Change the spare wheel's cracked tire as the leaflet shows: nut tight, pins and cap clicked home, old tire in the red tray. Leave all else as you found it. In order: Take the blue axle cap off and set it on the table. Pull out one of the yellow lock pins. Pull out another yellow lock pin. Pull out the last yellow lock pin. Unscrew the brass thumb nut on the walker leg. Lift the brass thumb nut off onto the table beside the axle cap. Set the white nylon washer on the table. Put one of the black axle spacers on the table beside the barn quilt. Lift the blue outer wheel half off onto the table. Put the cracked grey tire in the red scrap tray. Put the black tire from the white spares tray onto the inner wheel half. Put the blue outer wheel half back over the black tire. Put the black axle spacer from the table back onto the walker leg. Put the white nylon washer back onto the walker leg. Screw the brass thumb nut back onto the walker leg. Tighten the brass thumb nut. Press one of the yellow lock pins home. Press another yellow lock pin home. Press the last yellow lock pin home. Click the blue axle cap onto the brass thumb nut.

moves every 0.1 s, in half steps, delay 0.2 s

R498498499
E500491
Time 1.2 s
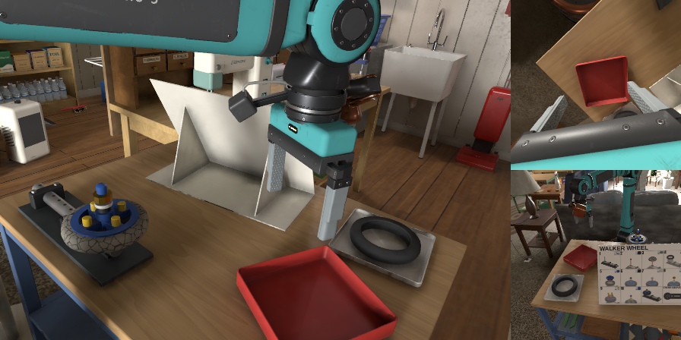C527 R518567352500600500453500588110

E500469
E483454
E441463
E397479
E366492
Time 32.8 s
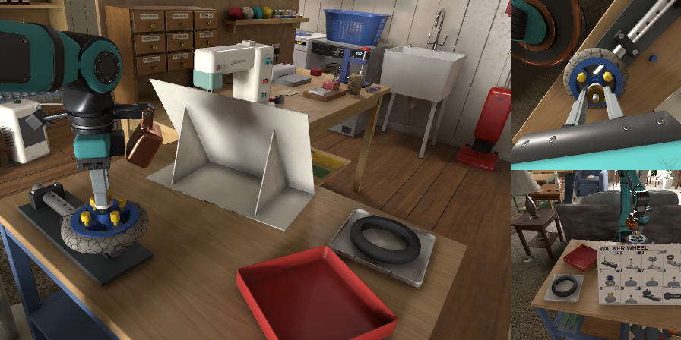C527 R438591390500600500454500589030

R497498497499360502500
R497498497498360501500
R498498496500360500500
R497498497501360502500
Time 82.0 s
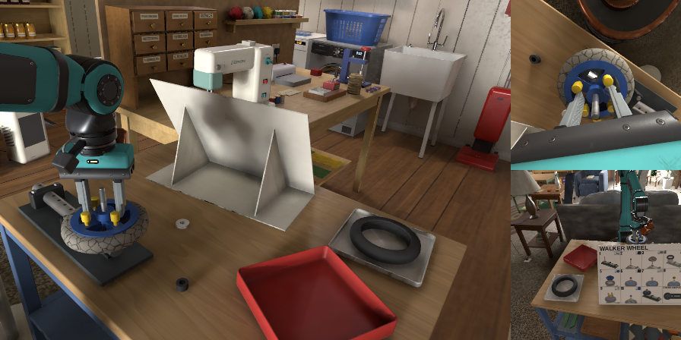C527 R438599390500600500401500489045

R500498500500500500460
R500498500500500500460
R500498500500500500468
R498498498
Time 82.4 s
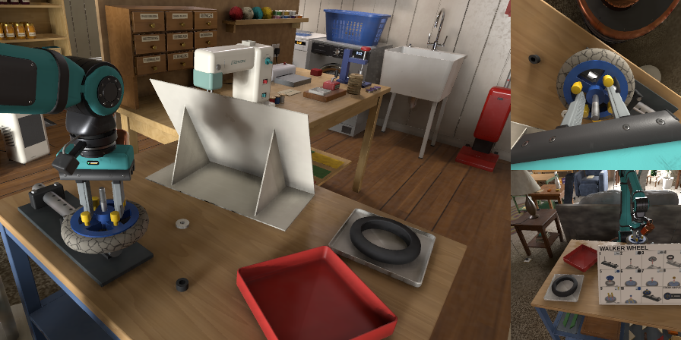C527 R438600390500600500401500489031

hold
hold
hold
R498484500
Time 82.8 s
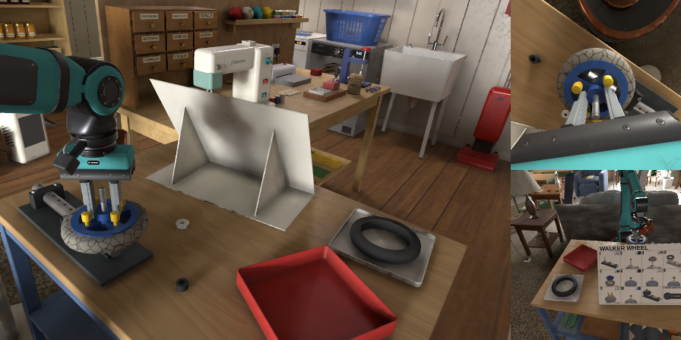C527 R438600390500600500401500489031

R498468500
R498448498
R498436498
R500426498
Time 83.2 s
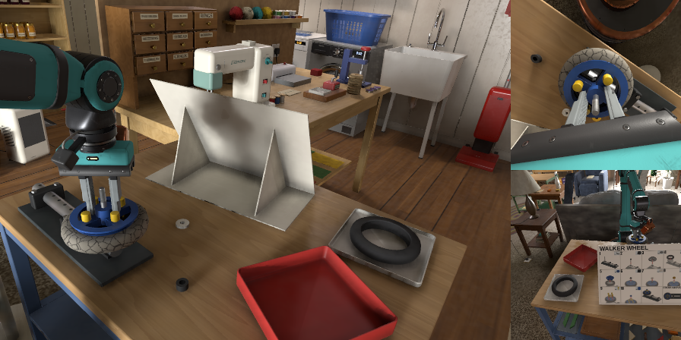C527 R438596390500600500401500489031

R500424498
R500424500
R504426500
R532436504
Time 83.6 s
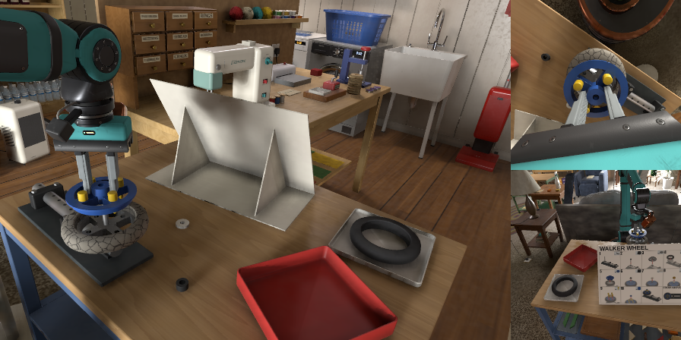C527 R438584390500600500401500489031

R565452509
R603484518
R624518522
R631556521
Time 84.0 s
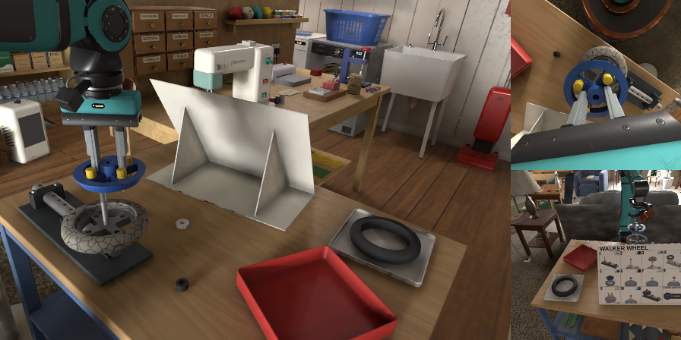C527 R447575391500600500401500489031

R623584518
R603608514
R583624511
R559634509
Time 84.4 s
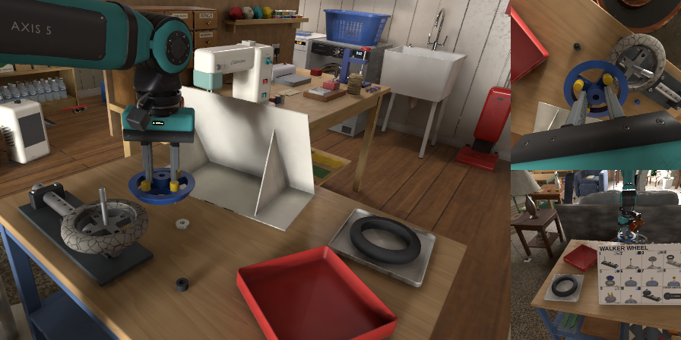C527 R468587395499600500401499489031

R540632506
R522616502
R510592499
R502564498
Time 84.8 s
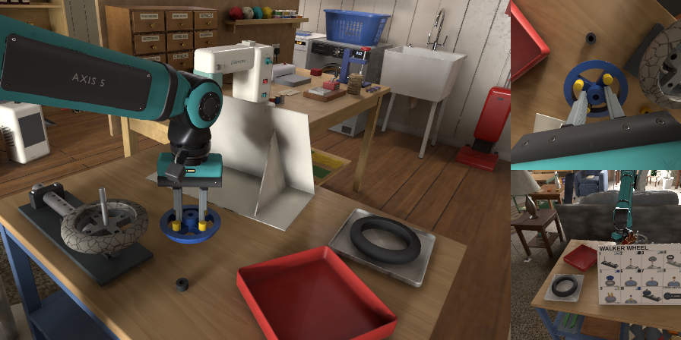C527 R476607396500600499401500489031

R500538498
R498522498
R498514498
R498508498
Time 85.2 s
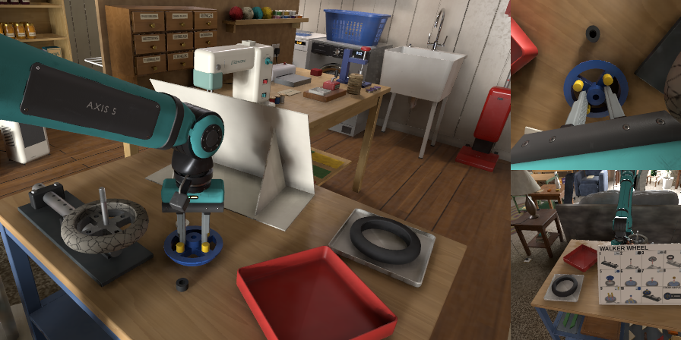C527 R477618396500600500401500489031

hold
hold
hold
R500498498500500500514
hold
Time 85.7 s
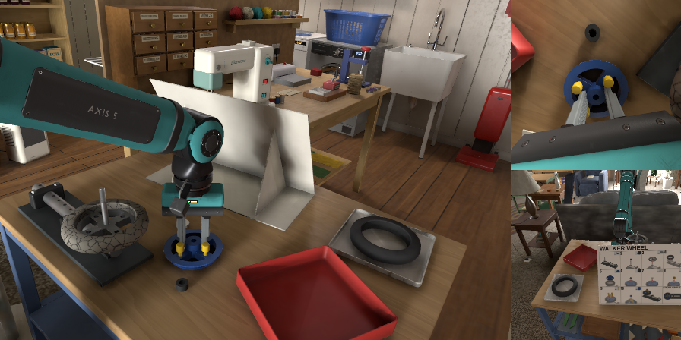C527 R477619396500600500401500489031

hold
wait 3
R498472500
R496442498500500500493
R483404492500506500500
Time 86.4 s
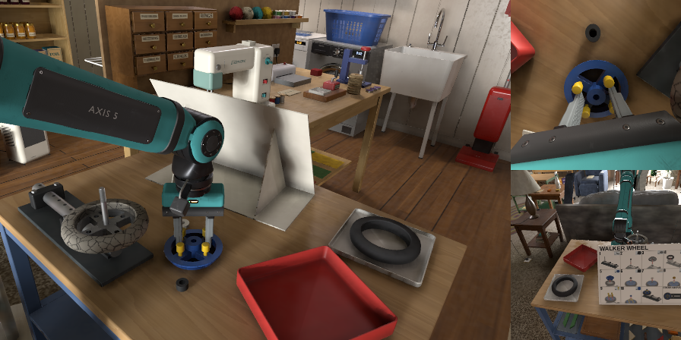C527 R477619396500600500401500489045

R466382484502512500500
R431386471502526500500
R403408458500536500500
R392450453500542500500
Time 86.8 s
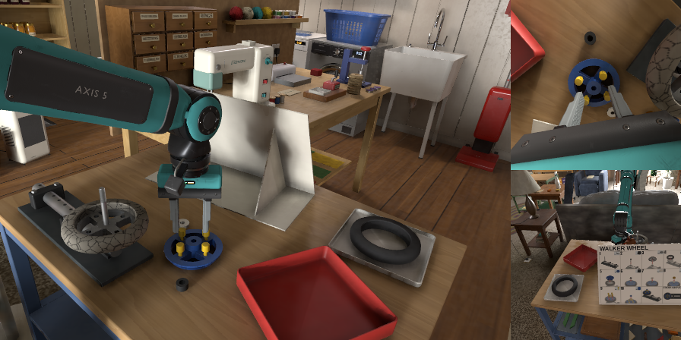C527 R474604395500600500400500493045

R401486457500538500500
R430512469500528500500
R457522481500516502500
R480518491500508502500
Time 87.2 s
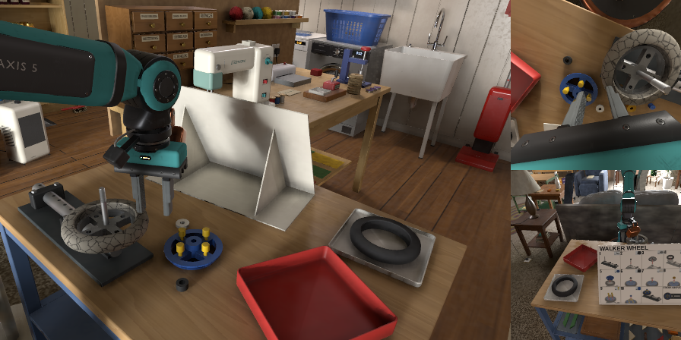C527 R457596388501600500401501515038

hold
hold
hold
R498508498
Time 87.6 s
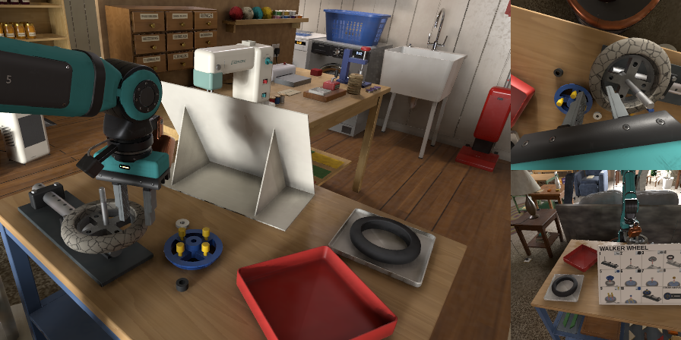C527 R453599387500600500402500521038

R498518498
R498524498
R500522498
R500514498
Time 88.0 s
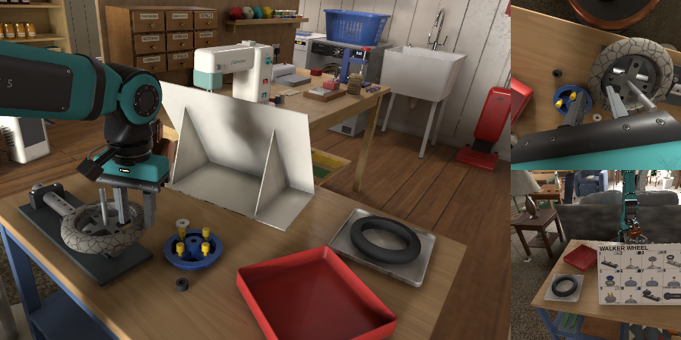C527 R453602386500600500402500521038

hold
hold
hold
R498498498500500500462
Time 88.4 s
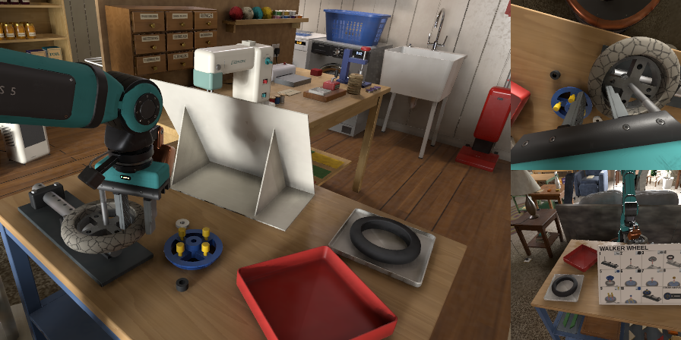C527 R453604386500600500402500521038

hold
hold
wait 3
R500486498
R500470498
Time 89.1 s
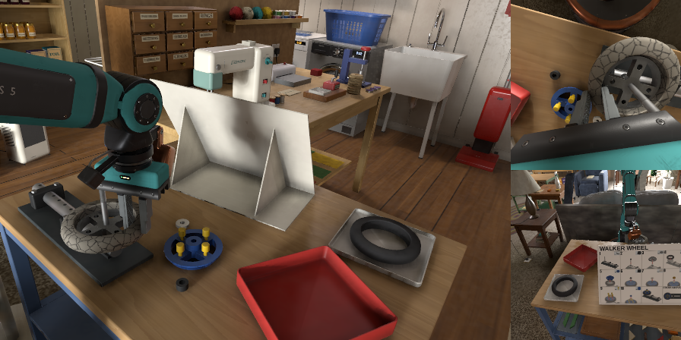C527 R453604386500600500402500521022

R500442498
R498420498
R498404498
R498398498
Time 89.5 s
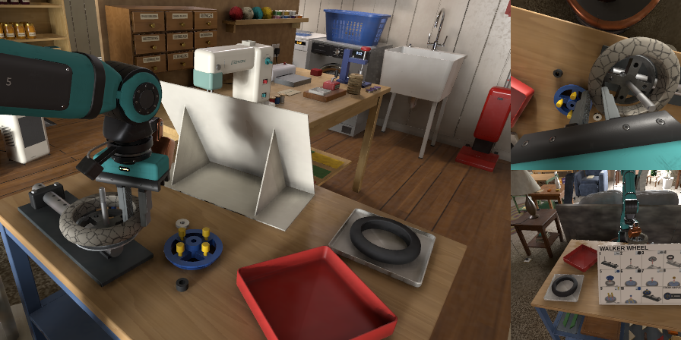C527 R453598386500600500402500521022

R500396500
R505402497500506500500
R543430479500542500500
R583464459500584500500
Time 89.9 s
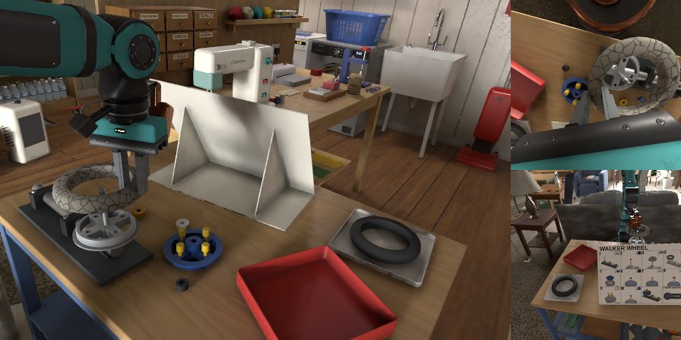C527 R454579386500600500402500521022

R619506444498618501500
R635536435497634499500
R640558432497638499500
R641570431499638499500
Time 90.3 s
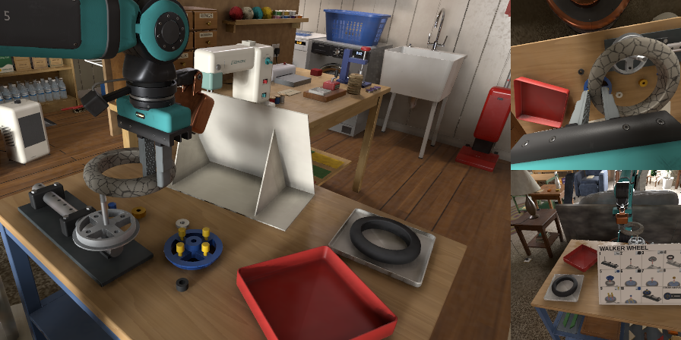C527 R467576380499600501423499564022

R639574433499638497500
R638580433499636497500
R635582434498634498500
R630586436498628498500
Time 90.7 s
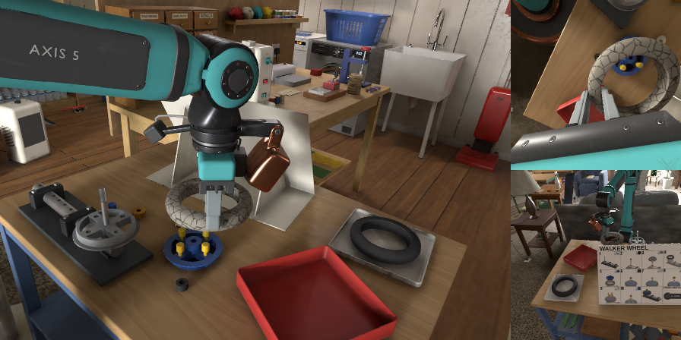C527 R494590368499600501503499600022

R616582442498614498500
R595576454499594498500
R566560466499566498500
R540546479499542498500
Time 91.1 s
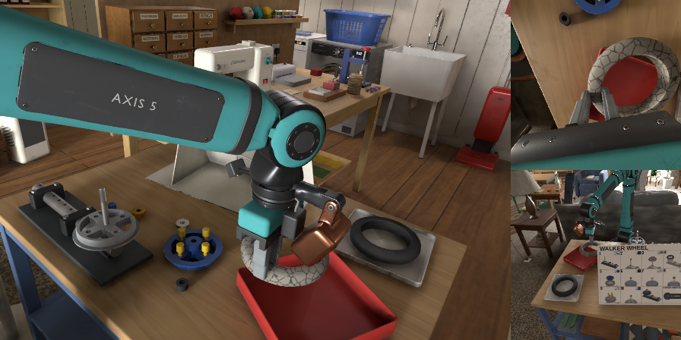C527 R514603358499600500566500575022

R518526490
hold
hold
hold
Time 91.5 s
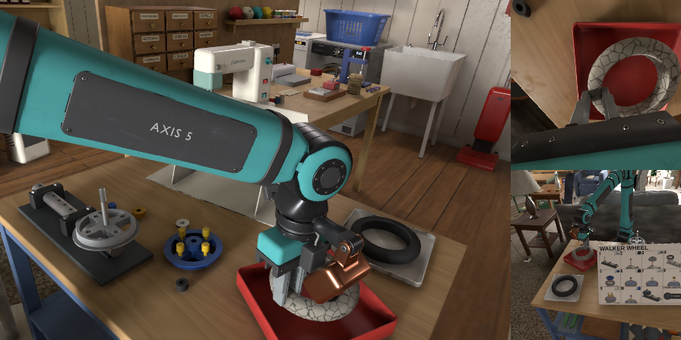C527 R519610356499600500578501562022

R506512499
R511526499501500498500
R511540499
R506542499
R500536500
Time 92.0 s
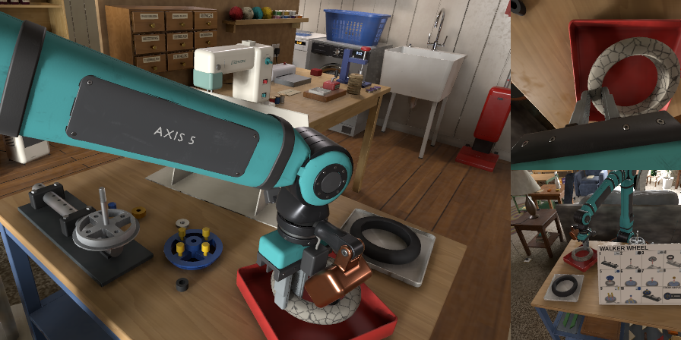C527 R521613356499600500578500562022

R497528500
hold
R498506499
hold
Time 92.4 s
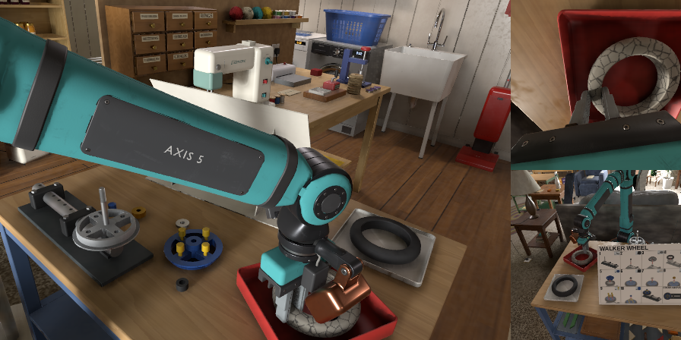C527 R521618356500600500578500562022

hold
hold
R498498499500500500516
hold
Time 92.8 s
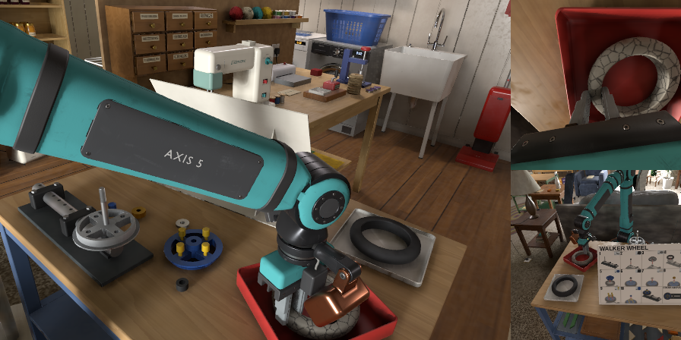C527 R521619356500600500578500562022

hold
hold
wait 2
R498476499
R503456505
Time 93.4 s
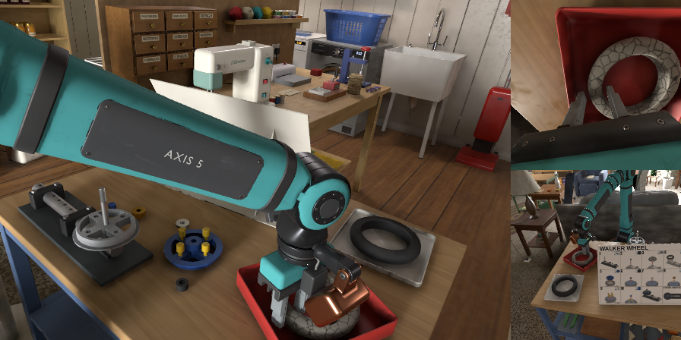C527 R521619356500600500578500562038

R531442532
R563446565
R591462595
R607476610
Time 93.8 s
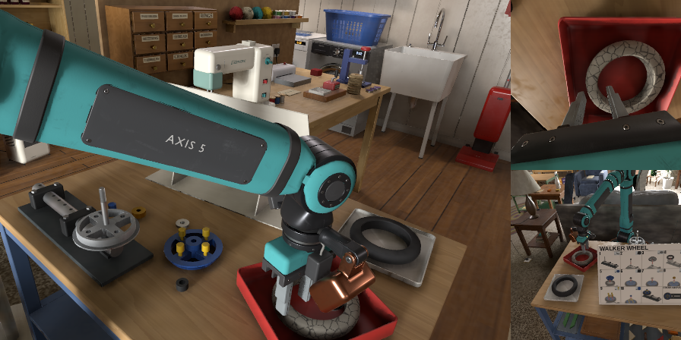C527 R525612360500600500578500562038

R612488617
R613496618500500500500
R612504619
R610510615
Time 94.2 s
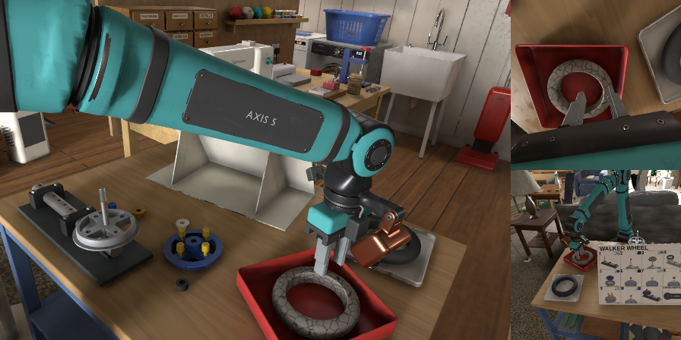C527 R544609379500600500578500562038

R599516604
R583520586
R558522559
R534522537
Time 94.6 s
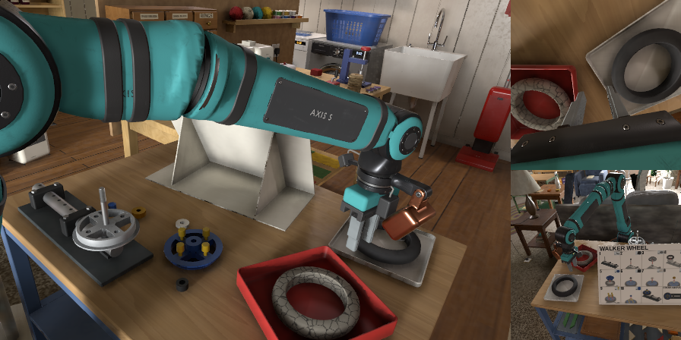C527 R561612397499600499578501562038

R516516518
hold
hold
hold
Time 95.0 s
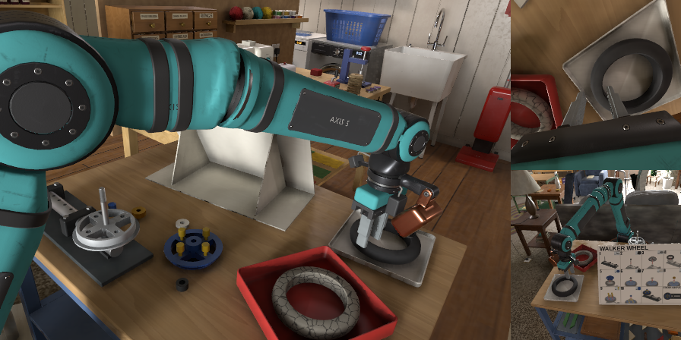C527 R566615402500600500578500562038

hold
R500508500
R500518500
R500524500
R498522499
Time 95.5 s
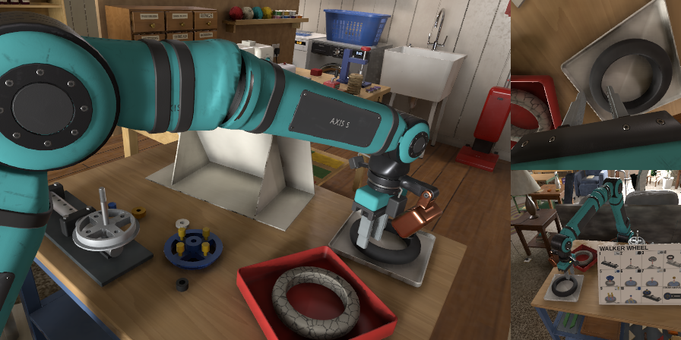C527 R566616402500600500578500562038

R498512499
hold
hold
R498498499500502500462
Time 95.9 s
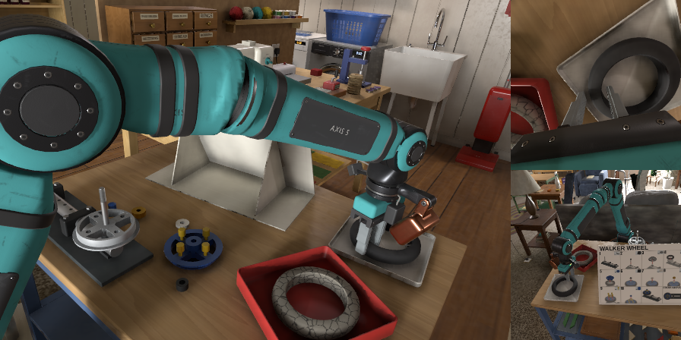C527 R566619402500600500578500562038

hold
hold
hold
hold
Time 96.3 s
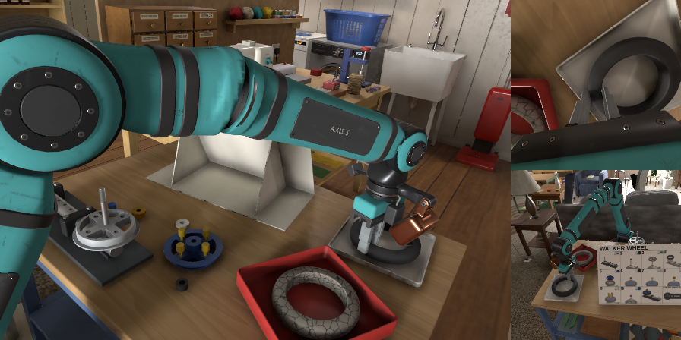C527 R566619402500600500579500562023

hold
R498484499
R498464499
R496424499501498498500
R492388497501496498500
R485356496501494498500
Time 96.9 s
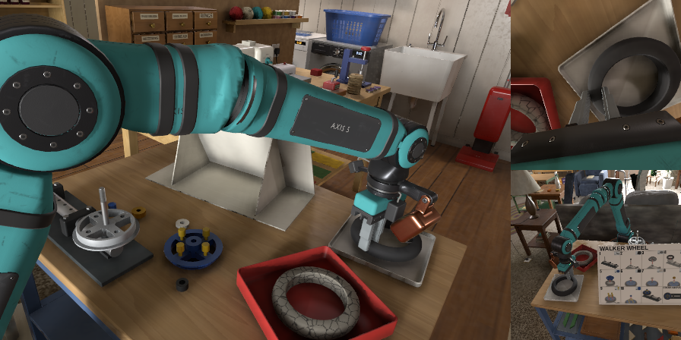C527 R566615402499600500579500562023

R477340494500490500500
R462336493500484500500
R449336489500478500500
R432344486500472500500
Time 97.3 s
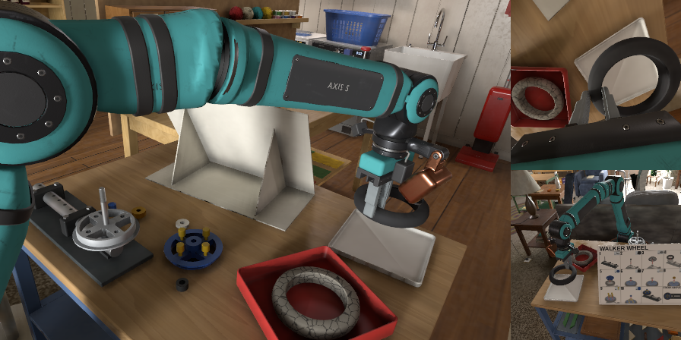C527 R563590401500600500575500566023

R420350483500466500500
R403362481500460500500
R389374478500454500500
R373390475500448500500
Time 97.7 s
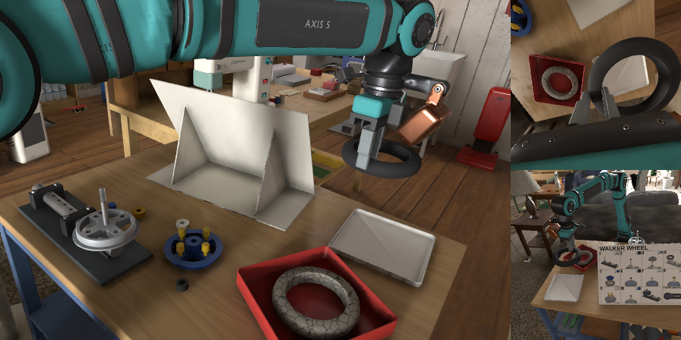C527 R551565399500600500562500579023

R364404471500442500500
R353420468501438502500
R347436469501436502500
R340454467501434502500
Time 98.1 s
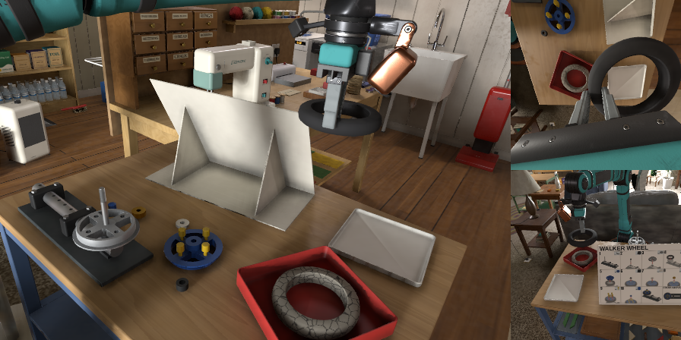C527 R529548395501600500533500594023

R337470466500432500500
R333488466500430500500
R334502465500430502500
R336520466502430502500
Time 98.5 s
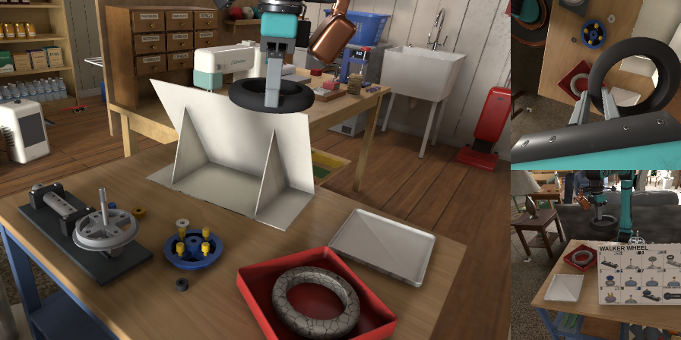C527 R502542389501600499494501600022

R339536467502430502500
R345554468501434502500
R351572470502436501500
R364592471502442501500
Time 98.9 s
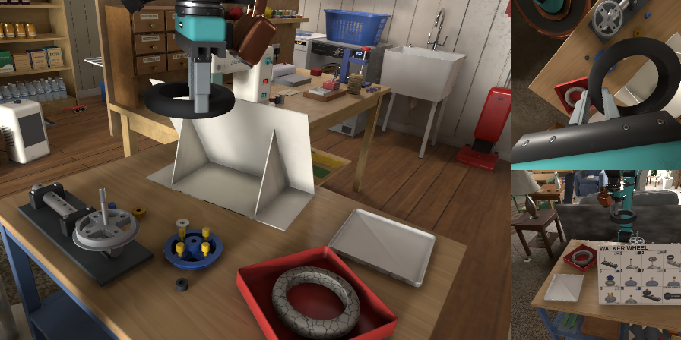C527 R474547384501600500455501589022

R381610475502450501500
R409628481500462503500
R437636487500474503500
R465630493
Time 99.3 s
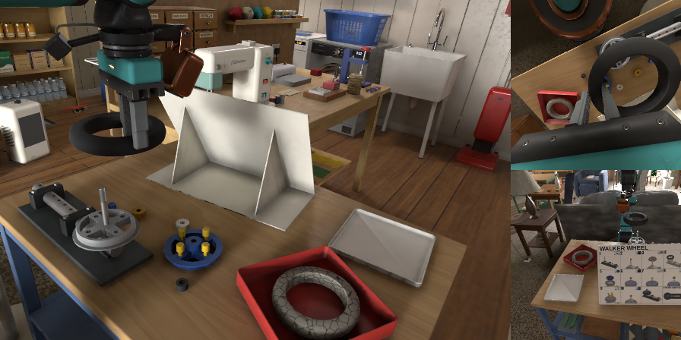C527 R456562380501600500432501573022

R483616497501494501500
R493602498
R497592497
R499574499
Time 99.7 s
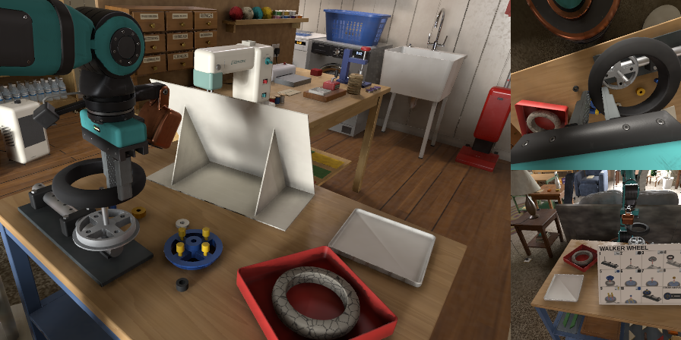C527 R450583379500600499426500567022

R499554499
R499536499
R499524499
R499512499
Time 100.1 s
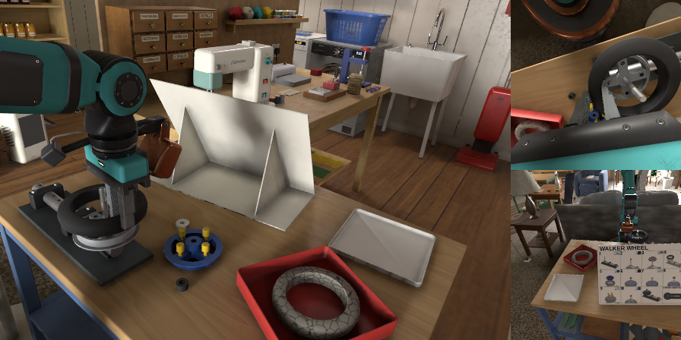C527 R450597379500600500425500567023

hold
hold
hold
R499502499
R499506499
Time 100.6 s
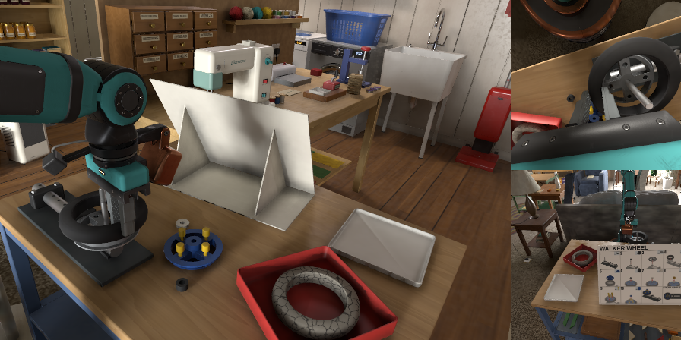C527 R450599379500600500425500567023

R500512500
R500514500
R497516500
R497514500
